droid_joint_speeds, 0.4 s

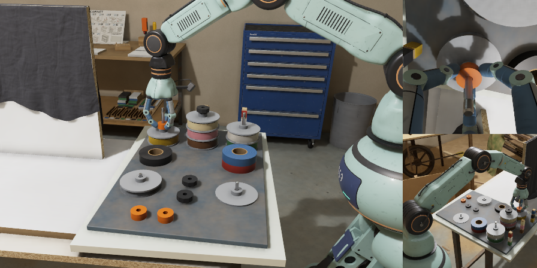R joints 17 52 65 2 57 -91, 601 -191 128, -1 0 -100, 30 95 0, 29, tips 0 -24 146, 20 11 146, -19 11 146. Torso joints 301. Base. Camera 411 840 554, 6 -91 -41, -100 -7 2

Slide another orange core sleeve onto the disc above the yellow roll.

[0.00, 0.01, -0.01, 0.00, 0.00, 0.00, 0.73, 0.000, -0.022, 0.005, 0.026, 0.014, 0.007, -0.023, 0.016, 0.007, 0.000, 0.000, 0.000, 0.000]
